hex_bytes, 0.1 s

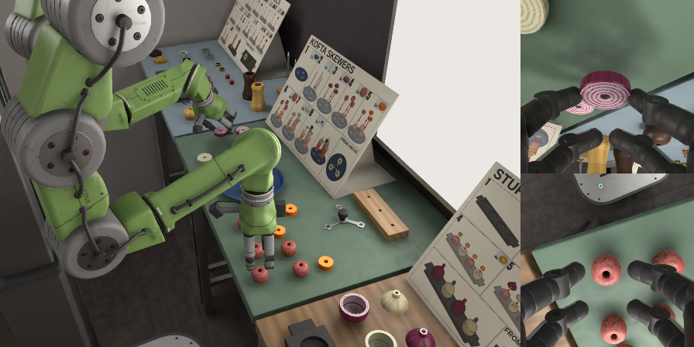R -11 722 700, 0 100 0, -8 0 100, 33, tips 18 -25 147, 18 24 146, -18 25 146, -18 -25 146. L -119 739 1247, 24 83 51, -91 0 42, 35, tips 18 23 147, 18 -28 147, -18 -11 143, -18 9 143. Base. Camera 795, 0 59 80, 100 1 0

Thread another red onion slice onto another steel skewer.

800800800800800800BB68008008008008008008008008008008008008047646D0800800800D688008008008008147F68008127FE8007EE7FE800800800
